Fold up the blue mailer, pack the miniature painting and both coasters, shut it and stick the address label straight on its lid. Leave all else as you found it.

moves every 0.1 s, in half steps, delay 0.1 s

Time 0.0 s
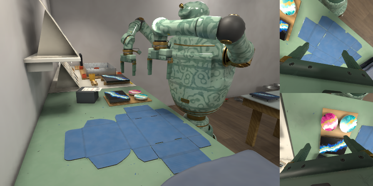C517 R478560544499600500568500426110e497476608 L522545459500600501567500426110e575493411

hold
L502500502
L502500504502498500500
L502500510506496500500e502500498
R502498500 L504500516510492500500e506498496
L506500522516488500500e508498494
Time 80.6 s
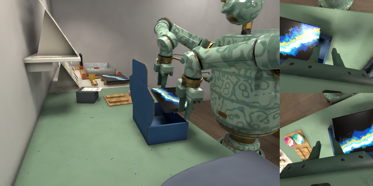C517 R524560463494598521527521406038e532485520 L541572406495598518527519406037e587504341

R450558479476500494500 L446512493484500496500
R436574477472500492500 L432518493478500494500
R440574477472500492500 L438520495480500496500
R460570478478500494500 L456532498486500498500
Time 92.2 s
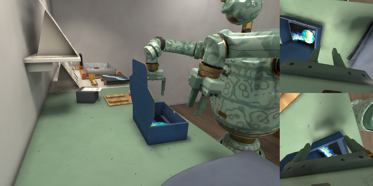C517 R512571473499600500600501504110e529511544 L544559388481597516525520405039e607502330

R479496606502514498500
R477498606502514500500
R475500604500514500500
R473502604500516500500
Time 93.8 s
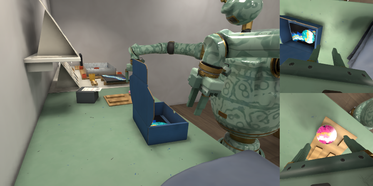C517 R490576547500600500591500460110e555517580 L544559388481597516525520405039e607502330

L500500500
R500500500
R500504500500500500494
R500530500
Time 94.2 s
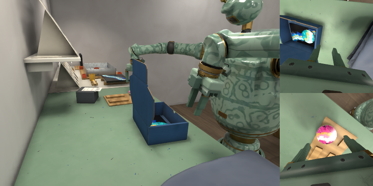C517 R490577547500600500591500460104e555517580 L544559388481597516525520405039e607502330

R502558500
R502564500
R502552500
R500542498
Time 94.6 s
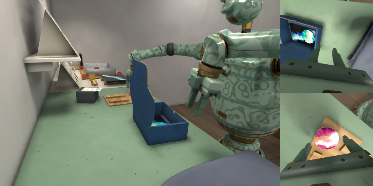C517 R490589547500600500591500460104e554521579 L544559388481597516525520405039e607502330

R500534500
R502520500
R502506500
hold
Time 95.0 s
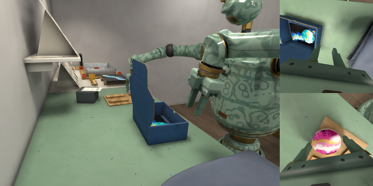C517 R490594547500600500592500460104e553522578 L544559388481597516525520405039e607502330

R500498500500500500480
hold
hold
hold
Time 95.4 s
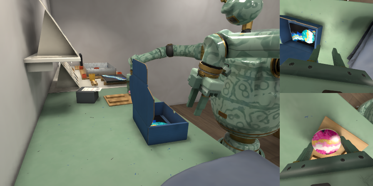C517 R490594547500600500592500460088e553522578 L544559388481597516525520405039e607502330

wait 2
R502466500
R502434498
R508422482500496500500
R514430460500492500500
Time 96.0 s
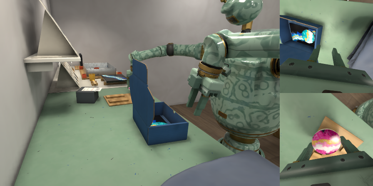C517 R491583546500600500592500461089e555520579 L544559388481597516525520405039e607502330

R521450434500486500500e488480490
R531470412500482500500e478484482
R535480402500480500500e472486476
R535482400500480498500
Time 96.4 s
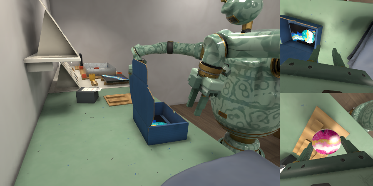C517 R496576529499600501596501472089e551516576 L544559388481597516525520405039e607502330

R533480402500480498500
R533482402498480500500
R533484400498480500500
R533486398498478500500
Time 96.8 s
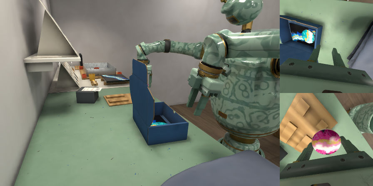C517 R503572507499600501599501486089e543513568 L544559388481597516525520405039e607502330

R529492398500480500500
R527496398500480500500
R527500400498480498500
R527502398498480498500
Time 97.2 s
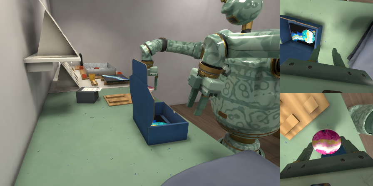C517 R509571485500600501600500502089e533511553 L544559388481597516525520405039e607502330

R525506398500482500500
R523506398500482500500
R523506398498482500500
R523506398498480500500
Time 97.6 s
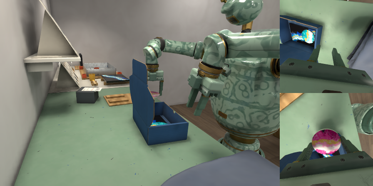C517 R515573460500600501598500517089e526511534 L544559388481597516525520405039e607502330

R523506398498480502500
R521506406498482502500
R513502440
hold
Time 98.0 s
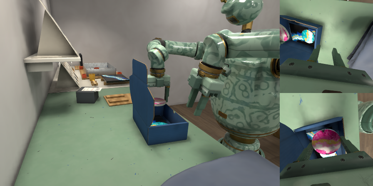C517 R519574444500600501596500527089e524512516 L544559388481597516525520405039e607502330

R500498500498500500500
hold
R498504502
R486534498
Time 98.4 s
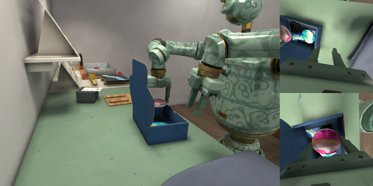C517 R518575444500600500596500528089e524513516 L544559388481597516525520405039e607502330

R476568496
R480582498
R492578500
R502556500
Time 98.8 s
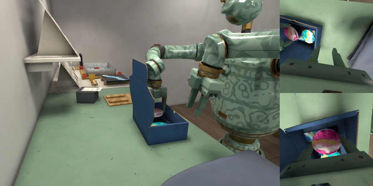C517 R515590444500600500596500527089e524524515 L544559388481597516525520405039e607502330

R502532500500500500512
R500512502
R500506502
hold
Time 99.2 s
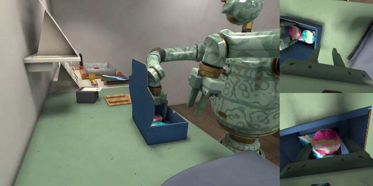C517 R515594443499600500596501528100e524526514 L544559388481597516525520405039e607502330

hold
hold
R504460502
R504418504500502498460 L500498502502500500460
R504396512498508498460 L496486504
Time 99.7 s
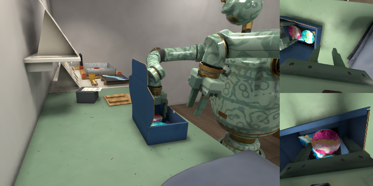C517 R515589444499600500596501527101e523521515 L544559388481597516525521405039e607502330

R502402524496518494460 L490472510502500498500
R492422548492536488460 L476448518502500496500
R485446568488552484460 L464426526504500494500
R483454578486562484468 L460414532504500492500
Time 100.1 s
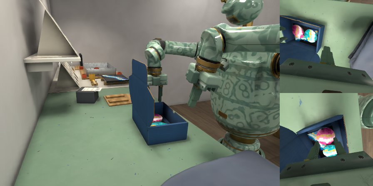C517 R514571451504600495600496508021e525511528 L540551390483597518526522406000e602497334

R485456578486564484500e527476600 L460412532504502492500
R485456578486562484500 L460412530504502494500
R483458576486562484500 L460414530506500494500
R479460570488562484500 L458420532506500494500
